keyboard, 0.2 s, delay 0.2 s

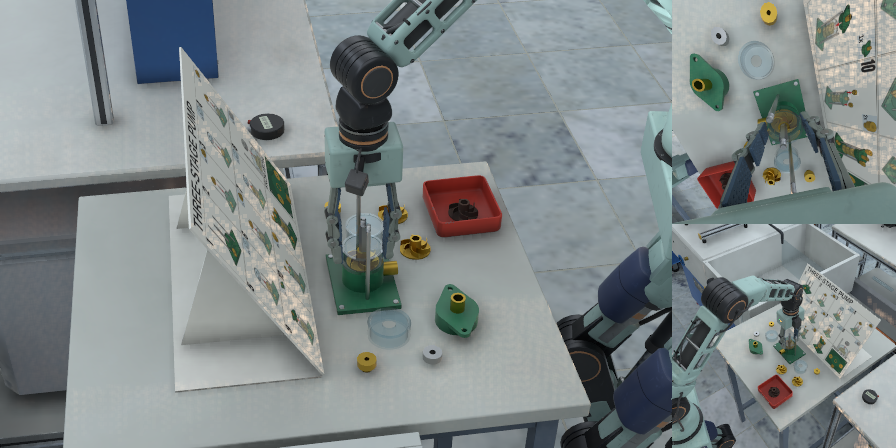R 32 988 1202, 0 100 0, -99 0 -14, 57. Base. Camera 1059, 0 62 78, 100 0 0

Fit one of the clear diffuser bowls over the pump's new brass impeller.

> f1 x13
